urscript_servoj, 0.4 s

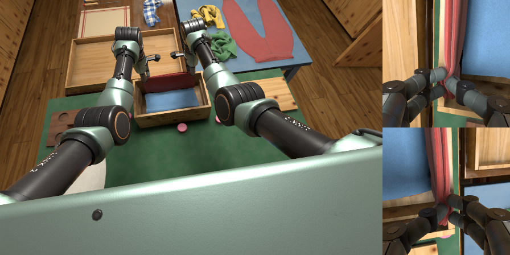R joints 49 -14 41 -11 -80 10, 681 -95 139, 19 0 -98, 98 1 19, 0, tips 0 -7 146, 12 9 147, -12 9 147. L joints 47 -13 45 -11 -81 10, 678 110 137, 19 0 -98, -98 -1 -19, 0, tips 0 8 145, 12 -7 146, -12 -8 146. Torso joints 807. Base. Camera 115 -9 769, 41 -6 -91, -15 -99 0
servoj([0.8511, -0.2485, 0.7141, -0.1961, -1.3903, 0.1775]) # right
rq_move(255) # right
set_thumb([0.000, -0.007, 0.146]) # right
set_index([0.012, 0.009, 0.147]) # right
set_middle([-0.012, 0.009, 0.147]) # right
servoj([0.8119, -0.2264, 0.7861, -0.1835, -1.4167, 0.1708]) # left
rq_move(255) # left
set_thumb([0.000, 0.008, 0.145]) # left
set_index([0.012, -0.007, 0.146]) # left
set_middle([-0.012, -0.008, 0.146]) # left
set_torso([0.807])
set_base([0.000, 0.000, 0.0000])

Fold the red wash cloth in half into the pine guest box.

servoj([0.7919, -0.2587, 0.7979, -0.2054, -1.4726, 0.1686]) # right
set_thumb([0.000, 0.016, 0.133]) # right
set_index([0.012, -0.011, 0.138]) # right
set_middle([-0.012, -0.009, 0.138]) # right
servoj([0.7595, -0.2298, 0.8612, -0.1826, -1.4981, 0.1593]) # left
set_thumb([0.000, -0.013, 0.133]) # left
set_index([0.012, 0.007, 0.139]) # left
set_middle([-0.012, 0.010, 0.138]) # left
set_base([0.000, 0.000, 0.0001])
